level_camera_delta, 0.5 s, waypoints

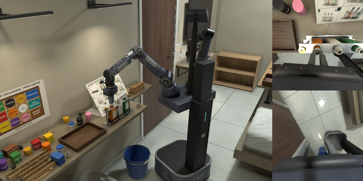R 579 785 2449, 0 100 0, 59 0 -80, 55. L -208 803 1576, 0 100 0, 66 0 75, 12. Base. Camera 982, -1 41 91, 100 2 0

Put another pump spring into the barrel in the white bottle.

R500500500 L500490500500500500513 B500500500
